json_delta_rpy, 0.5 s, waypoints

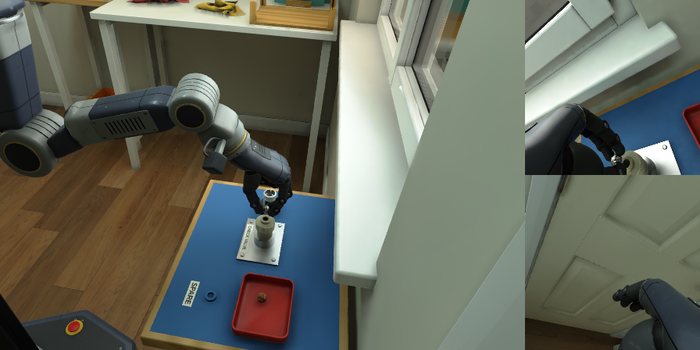R 533 -162 1025, 0 0 -100, 100 0 0, 96, tips 15 -12 123, 21 106 124, 4 106 125, -13 107 122, -28 104 102. L 450 375 855, 0 0 -100, -82 -57 0, 8, tips 15 -35 124, 23 -56 125, 6 -58 126, -10 -43 56, -22 -42 51. Base. Camera 674 -67 1325, -37 69 -62, 87 49 3

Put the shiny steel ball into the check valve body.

{"right": {"position": {"x": 0.1, "y": 0.0, "z": -0.1}}, "left": {"position": {"x": -0.4, "y": -1.1, "z": -16.7}, "rotation": {"roll": 0.0, "pitch": 0.1, "yaw": 0.0}, "grip": 0.00, "thumb": {"thumb_x": 0.1, "thumb_y": -10.3, "thumb_z": -3.1}, "index": {"index_x": -0.9, "index_y": 4.8, "index_z": -1.9}, "middle": {"middle_x": -0.1, "middle_y": 7.5, "middle_z": -3.5}, "ring": {"ring_x": -0.1, "ring_y": 0.4, "ring_z": 0.0}, "little": {"little_x": 0.7, "little_y": 0.4, "little_z": 0.3}}, "base": {"forward": 0.0, "left": 0.1, "turn_left": 0.0}}
